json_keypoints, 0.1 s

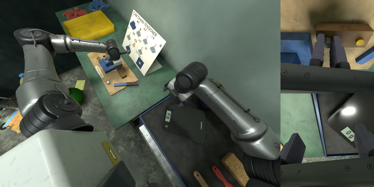R 442 79 200, 0 0 -100, 0 -100 0, 94. L 366 520 59, 0 0 -100, -26 -97 0, 14. Base. Camera 197 46 637, 25 31 -92, 78 -63 0
{"right": {"points": [441.7, 78.6, 320.5, 441.8, 135.5, 200.5, 441.7, 21.5, 200.5]}, "left": {"points": [366.5, 520.1, 178.8, 361.8, 503.2, 58.8, 370.8, 536.2, 58.7]}, "base": [0.0, 0.0, 0.000]}

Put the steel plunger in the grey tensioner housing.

{"left": {"points": [366.4, 520.1, 186.3, 362.3, 504.9, 66.3, 370.3, 534.6, 66.2]}, "base": [0.0, 0.2, 0.000]}
